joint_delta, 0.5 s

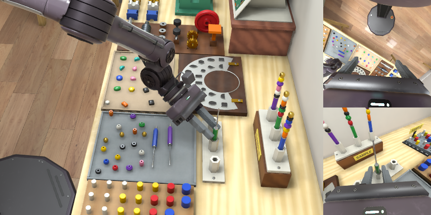R joints 80 48 -126 78 -48 -57 2, 563 -507 73, 45 -73 -52, -85 -52 0, 26. L joints 155 7 -109 116 -46 53 -150, 304 -53 413, 0 0 -100, 0 100 0, 110. Torso joints 856. Base. Camera 85 -1170 922, 32 65 -69, 90 -43 2

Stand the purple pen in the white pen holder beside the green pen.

R503553582581407525571500 B500500500
